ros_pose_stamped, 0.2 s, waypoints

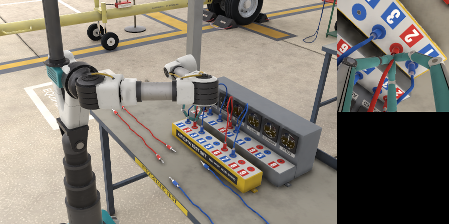R 561 -116 120, 19 -4 -98, -24 97 -8, 0, tips 0 -5 199, 8 3 198, -5 0 198. Base. Camera -407 -1311 1020, 49 72 -49, 83 -56 1
pose: {position: {x: 0.5608, y: -0.1164, z: 0.1196}, orientation: {x: -0.126, y: 0.987, z: -0.031, w: 0.092}}
gripper: {position: 0.0000}
thumb: {thumb_x: 0.0000, thumb_y: -0.0050, thumb_z: 0.1992}
index: {index_x: 0.0080, index_y: 0.0033, index_z: 0.1980}
middle: {middle_x: -0.0051, middle_y: 0.0003, middle_z: 0.1982}
base: {forward: 0.0000, left: 0.0000, turn_left: 0.000}

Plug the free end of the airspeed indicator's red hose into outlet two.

pose: {position: {x: 0.5587, y: -0.1183, z: 0.1043}, orientation: {x: -0.126, y: 0.988, z: -0.030, w: 0.081}}
gripper: {position: 0.0317}
thumb: {thumb_x: 0.0000, thumb_y: 0.0170, thumb_z: 0.1912}
index: {index_x: -0.0160, index_y: -0.0097, index_z: 0.1890}
middle: {middle_x: 0.0199, middle_y: -0.0117, middle_z: 0.1882}
